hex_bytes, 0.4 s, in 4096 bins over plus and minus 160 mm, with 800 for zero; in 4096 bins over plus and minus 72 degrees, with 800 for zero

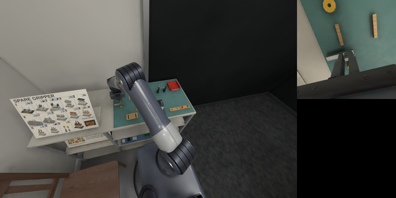R -236 688 511, 0 100 1, 96 0 27, 12. Base. Head -13 52. Camera 732, 1 79 62, 100 -1 0

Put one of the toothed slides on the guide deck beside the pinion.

7E38476A37FD7FE808FFF800800800800800
